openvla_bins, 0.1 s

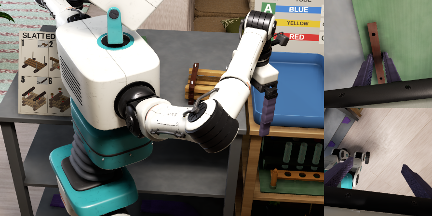R 221 19 1378, 0 80 60, 45 54 -71, 128. L -360 -284 2345, 0 80 60, 17 60 -78, 26. Base. Camera 2033, 0 -80 -60

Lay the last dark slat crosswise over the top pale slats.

128 128 128 128 128 128 255 128 128 128 128 128 128 0 128 128 128
